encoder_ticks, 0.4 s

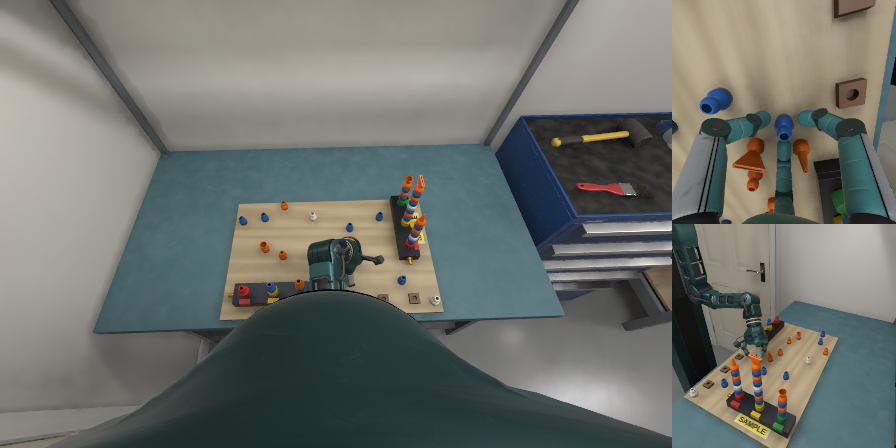R joints -1 -3 104 -29 -72 -133, 411 -44 36, 0 0 -100, -72 69 0, 38, tips 0 -27 152, 24 14 152, -23 14 153. Torso joints 810. Base. Camera 97 -4 839, 51 -3 -86, -5 -100 0
2035,2013,3229,1723,1225,531,38,0,-27,152,24,14,152,-23,14,153,810,0,0,2048

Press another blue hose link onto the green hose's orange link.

2035,2012,3200,1718,1253,547,0,0,-7,146,2,1,143,0,0,142,810,0,0,2048
